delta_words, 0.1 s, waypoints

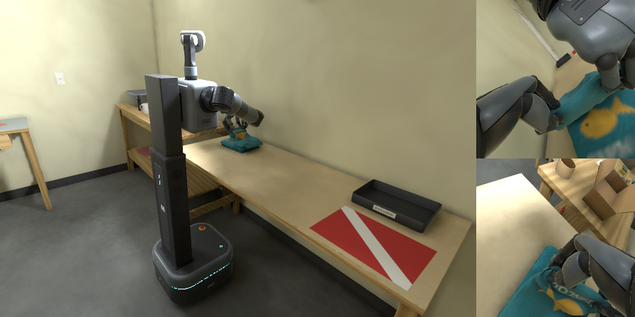R -47 525 1705, 28 92 -26, -68 38 62, 2, tips 12 35 124, 24 51 125, 6 55 127, -13 50 122. L 50 521 1798, 28 93 -25, -68 38 63, 3, tips 16 -30 123, 24 -49 124, 6 -49 126, -13 -47 121. Base. Camera 1448, 1 40 92, 100 -2 0

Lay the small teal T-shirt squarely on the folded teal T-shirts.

R left 18 down 21 away 17 tipaway 1 tipleft 1 close 2t510537482i498480490m500484491r501498499 L left 18 down 21 away 17 tipaway 1 tipleft 1 close 3t506465484i498522488m500513493r499500500 B500500500
